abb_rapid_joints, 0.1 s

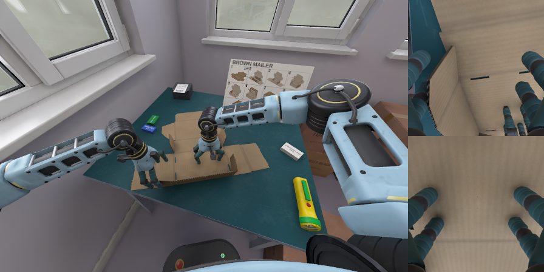R joints 101 25 -118 94 -81 66 154, 469 -86 17, 0 0 -100, -2 100 0, 75, tips 18 -46 131, 19 45 131, -19 45 131, -19 -45 131. L joints 71 51 -79 117 -97 82 56, 406 121 55, -1 -21 -98, 99 -16 3, 90, tips 19 53 131, 19 -53 131, -19 -55 131, -19 53 131. Torso joints 573. Base. Head -9 47. Camera 127 -11 533, 67 -11 -73, -16 -99 0
T_ROB_R: MoveAbsJ [100.8,24.6,-118.3,94.3,-81.4,65.9,154.3], vmax, fine, tool0;
T_ROB_R: g_MoveTo 74.8;
T_ROB_R: Set_thumb [18.3,-45.7,131.1];
T_ROB_R: Set_index [18.6,45.3,130.7];
T_ROB_R: Set_middle [-18.6,44.7,130.8];
T_ROB_R: Set_ring [-18.6,-45.0,131.2];
T_ROB_L: MoveAbsJ [71.1,50.6,-78.6,117.4,-96.7,81.9,55.8], vmax, fine, tool0;
T_ROB_L: g_MoveTo 90.4;
T_ROB_L: Set_thumb [18.6,53.3,130.8];
T_ROB_L: Set_index [18.6,-53.3,131.1];
T_ROB_L: Set_middle [-18.6,-54.5,130.6];
T_ROB_L: Set_ring [-18.6,53.4,131.1];
Set_torso [573.0];
Set_base [0.0,0.0,0.0];
Set_head [-9.0,47.2];

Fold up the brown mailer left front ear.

T_ROB_R: MoveAbsJ [99.4,24.5,-119.0,93.6,-81.9,64.7,153.8], vmax, fine, tool0;
T_ROB_R: g_MoveTo 60.2;
T_ROB_R: Set_thumb [17.7,-40.8,131.3];
T_ROB_R: Set_index [18.6,44.6,131.2];
T_ROB_R: Set_middle [-18.6,40.6,131.6];
T_ROB_R: Set_ring [-18.6,-43.9,132.2];
T_ROB_L: MoveAbsJ [72.5,39.5,-79.2,104.5,-97.9,82.0,55.1], vmax, fine, tool0;
T_ROB_L: g_MoveTo 90.2;
T_ROB_L: Set_index [18.6,-52.6,131.0];
T_ROB_L: Set_middle [-18.6,-53.3,130.9];
T_ROB_L: Set_ring [-18.6,53.1,131.1];
Set_torso [571.9];
Set_base [-0.1,-0.1,0.0];
